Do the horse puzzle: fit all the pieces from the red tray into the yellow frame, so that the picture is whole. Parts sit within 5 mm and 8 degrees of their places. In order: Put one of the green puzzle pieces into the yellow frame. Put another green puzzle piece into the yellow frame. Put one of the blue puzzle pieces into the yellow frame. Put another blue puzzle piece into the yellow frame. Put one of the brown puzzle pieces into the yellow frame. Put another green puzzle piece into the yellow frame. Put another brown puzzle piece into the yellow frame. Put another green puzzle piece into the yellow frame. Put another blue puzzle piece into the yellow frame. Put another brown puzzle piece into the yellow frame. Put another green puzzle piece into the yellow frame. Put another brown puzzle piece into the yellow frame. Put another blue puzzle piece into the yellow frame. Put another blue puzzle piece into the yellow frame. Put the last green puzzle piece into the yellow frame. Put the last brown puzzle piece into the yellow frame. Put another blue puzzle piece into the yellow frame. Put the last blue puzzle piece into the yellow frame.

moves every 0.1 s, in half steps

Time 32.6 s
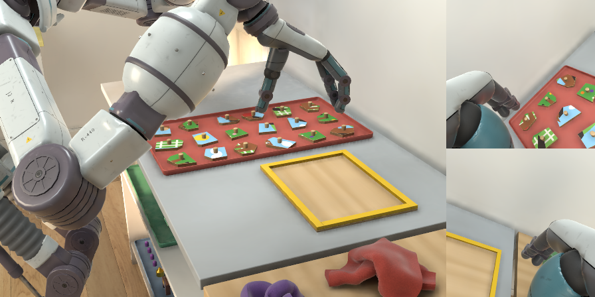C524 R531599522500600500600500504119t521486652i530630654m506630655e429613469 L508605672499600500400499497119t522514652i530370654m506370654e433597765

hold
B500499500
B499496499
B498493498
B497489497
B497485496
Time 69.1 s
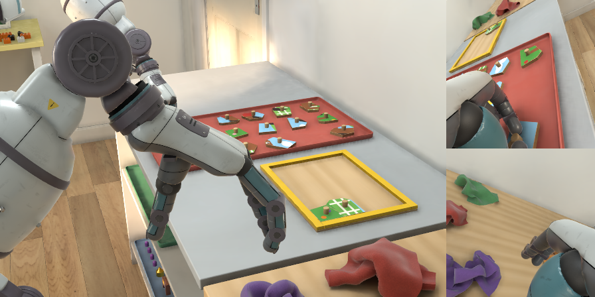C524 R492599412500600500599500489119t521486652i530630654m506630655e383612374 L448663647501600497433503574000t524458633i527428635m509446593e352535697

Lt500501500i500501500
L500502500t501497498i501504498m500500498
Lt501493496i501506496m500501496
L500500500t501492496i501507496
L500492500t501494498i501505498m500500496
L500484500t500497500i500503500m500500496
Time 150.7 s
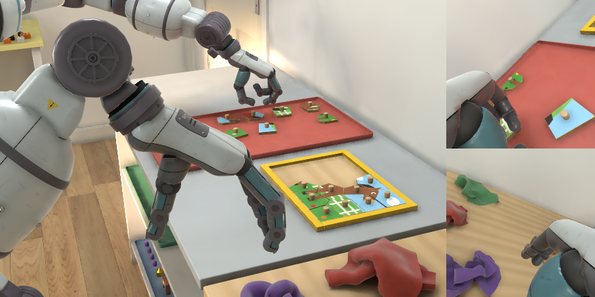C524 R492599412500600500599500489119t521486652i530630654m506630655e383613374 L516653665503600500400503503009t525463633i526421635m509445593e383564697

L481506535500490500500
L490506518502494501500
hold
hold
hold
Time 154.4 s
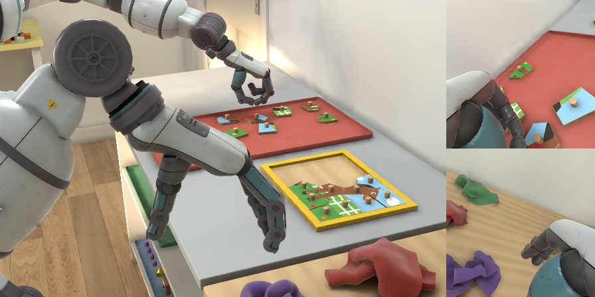C524 R492599412500600500599500489119t521486652i530630654m506630655e383613374 L514654669502600500400502497000t524451633i528433636m508446592e382562697

L502498492t500500499i500501499
L506494485t500506501i499495500
L509496480t500510501i498488500m500500501
L509504480t500511500i498488500
L506506485i499492500
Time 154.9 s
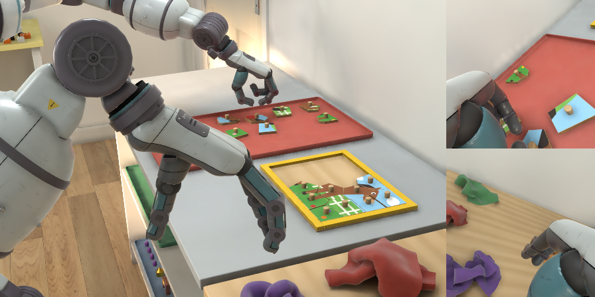C524 R492599412500600500599500489119t521486652i530630654m506630655e383613374 L515654665502600500400502497004t524459633i526424635m508446593e383565697

hold
hold
hold
hold
L499516502500504500500
L499530502
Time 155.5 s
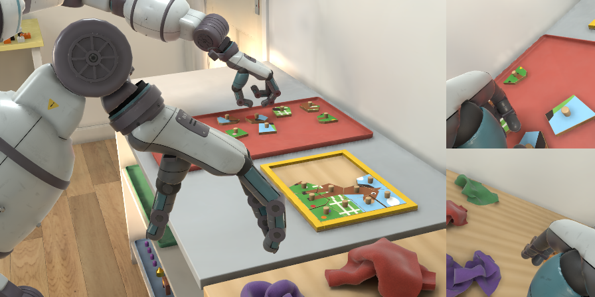C524 R492599412500600500599500489119t521486652i530630654m506630655e383613374 L516655665502600500400502498009t524463633i526421635m508446593e384566697

L499536502498502499500
L500532500
L498526499
L498520499
L500510500
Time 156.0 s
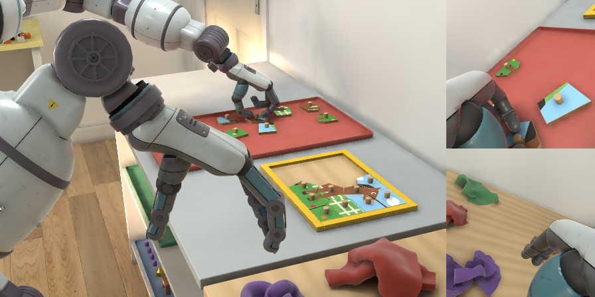C524 R492599412500600500599500489119t521486652i530630654m506630655e383613374 L515663665502600499400502499009t524463633i526421635m508446593e385569696

hold
hold
Lt500496501i500503501
Lt500494501i500504501
Li500505500
Li501505500
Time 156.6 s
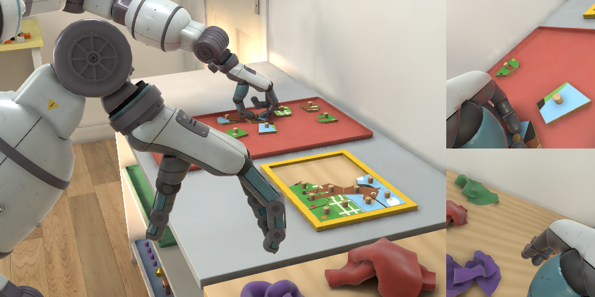C524 R492599412500600500599500489119t521486652i530630654m506630655e383613374 L516663665503600499400503499003t524459634i526424635m508446593e385570696

Lt501502500i501505500
Li501505500
Lt501501500i500501500
Lt500496498i500503498m500500498
L500496500t501492497i501505497m500501496
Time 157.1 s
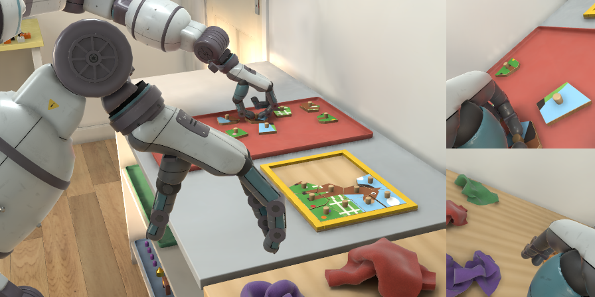C524 R492599412500600500599500489119t521486652i530630654m506630655e383613374 L516663665503600499400503499001t524459633i527429635m508446593e385570696

L500488500t501490496i501508496
L500474500m500500496
L500468500m500500496
L501466494t501496499i501504499m500500496
L503470490t500497499i500503499m500500496
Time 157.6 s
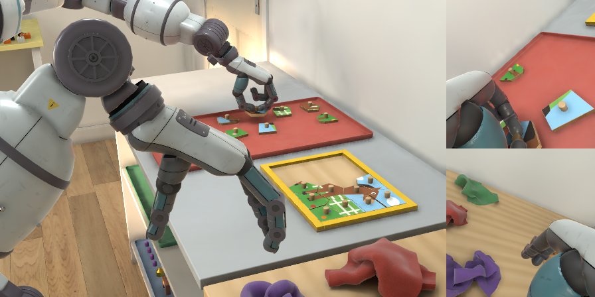C524 R492599412500600500599500489119t521486652i530630654m506630655e383613374 L516657664503600499400503499000t524457633i527430635m508446586e384566697

L504480493m500500496
Li501504498m500500496
Lm500500496
hold
L501498498m500499498
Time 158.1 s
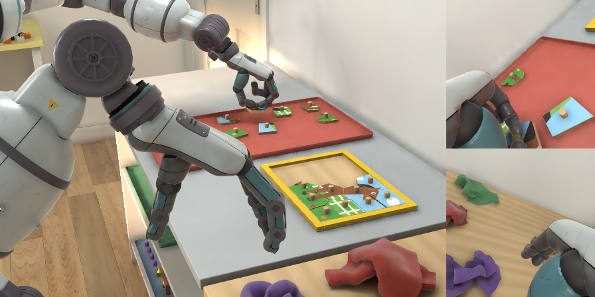C524 R492599412500600500599500489119t521486652i530630654m506630655e383613374 L516654663502600499400502499000t524457633i528429635m508446580e384566697

L506494485500498500500
L513490468500496500500t501496499m500498499
L523492446500494500500
L531498428500492500500
L537502413501490498500t501496498
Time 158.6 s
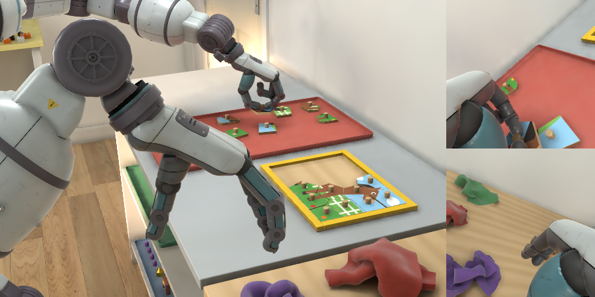C524 R492599412500600500599500489119t521486652i530630654m506630655e383613374 L520653653503600499400503494000t524457633i528429635m508444579e388575695

L540500406503490499500
L541500401502490501500t501495498e562580461
L542500402500488500500t501494498i501506497
L542500402501488498500
L541502401501490498500t501493497i501507496
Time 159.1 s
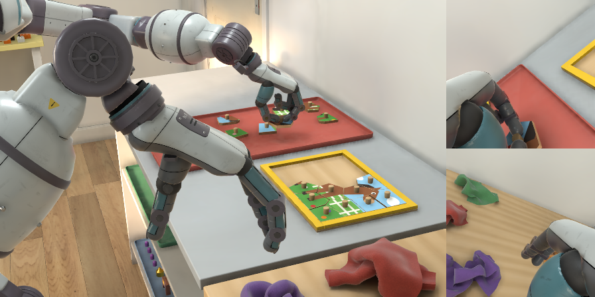C524 R492599412500600500599500489119t521486652i530630654m506630655e383612374 L532652627503600500401503484000t524457633i528429635m508444579e405596684

L540502403500490500500t501492497i501508496
L540502403502490501500t501491496e572554435
L540500403503490499500t501492497e573548430
L541500401501488498500t502491496i502508496e571544425
L541500401500488500500i502509496
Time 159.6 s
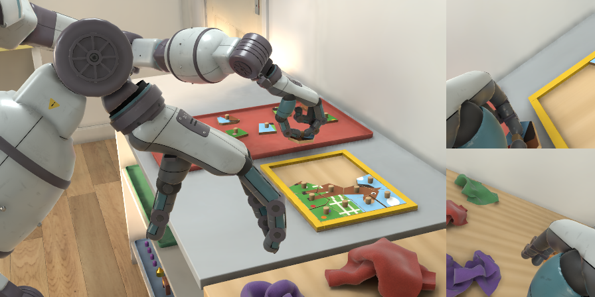C524 R492599412500600500599500489119t521486652i530630654m506630655e383612374 L542652601503600500403503474000t524457633i527430635m508444579e424611665

L541500404501490498500
L540502403501490498500
L540502403501490498500
L539500405503490499500e563514414
L537504408502490501500e558508415
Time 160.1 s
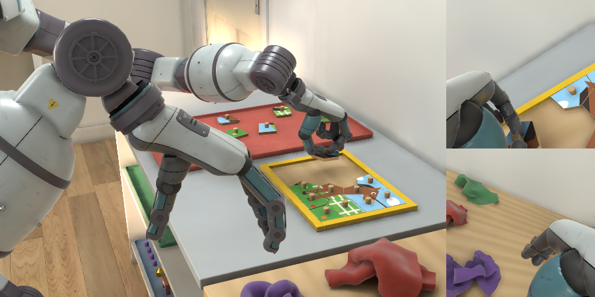C524 R492599412500600500599500489119t521486652i530630654m506630655e383612374 L553653575503600501406504465000t524457633i528430635m508444579e442619642

L533510420500492500500e545510422
L526518437501492498500e530512437
L516528463
L507528483i501508496
L502518496i501509495
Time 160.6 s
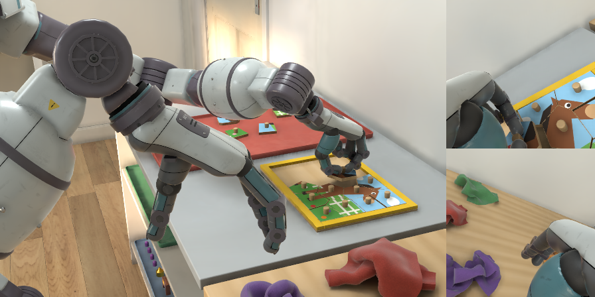C524 R492599412500600500599500489119t521486652i530630654m506630655e383613374 L559658560503600502409504460000t524457633i528430635m508444579e449621627

L500506500t501494498i500506497
Lt501496499i500504498
hold
hold
L502504501499498502500
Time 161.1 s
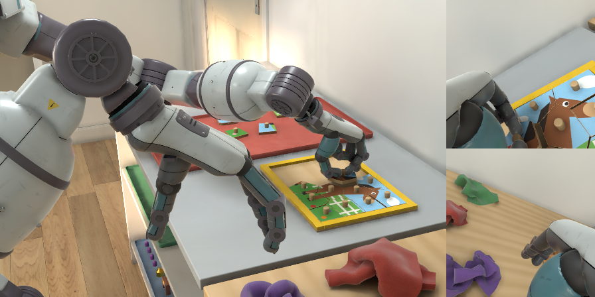C524 R492599412500600500599500489119t521486652i530630654m506630655e383613374 L559658560504600502409504460000t524457633i527430635m508444579e449622627

L502508501
L500510500499498502500
L500510500
L501510498
L502510496
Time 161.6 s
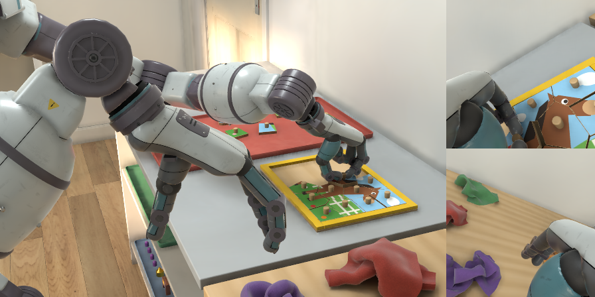C524 R492599412500600500599500489119t521486652i530630654m506630655e383613374 L560661560502600501409503458000t524457633i527430635m508444579e449623626

L501508494
L502506492
hold
L502502496
hold
